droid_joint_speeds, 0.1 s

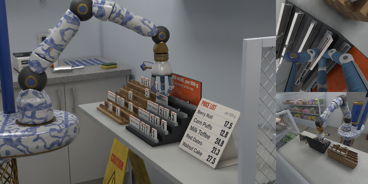R joints 2 32 1 85 0 61 -17, 581 -10 138, 3 1 -100, 96 27 3, 5, tips 0 -15 146, 6 5 146, -7 5 145. Torso joints 535. Base. Camera 193 -1664 571, 16 96 -24, 98 -17 -2

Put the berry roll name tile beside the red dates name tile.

[0.00, 0.00, 0.00, 0.00, 0.00, 0.00, 0.00, 0.93, 0.000, -0.022, 0.005, 0.025, 0.013, 0.005, -0.025, 0.013, 0.005, 0.000, 0.000, 0.000, 0.00]
